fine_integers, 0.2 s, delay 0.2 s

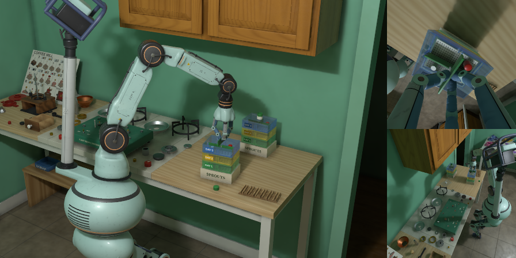R 313 -323 192, -3 4 -100, 12 -99 -4, 1, tips 0 -10 146, 5 4 146, -6 4 145. Base. Camera -1435 -1264 1116, 77 48 -41, 53 -85 0
31272,-32270,19205,-30945,-1906,461,67,0,-1047,14608,510,436,14552,-641,448,14473,0,0,0

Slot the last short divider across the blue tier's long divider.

31196,-32190,18721,-31270,-1941,760,58,0,44,13966,-839,-473,13608,613,-396,13627,9,-19,-1
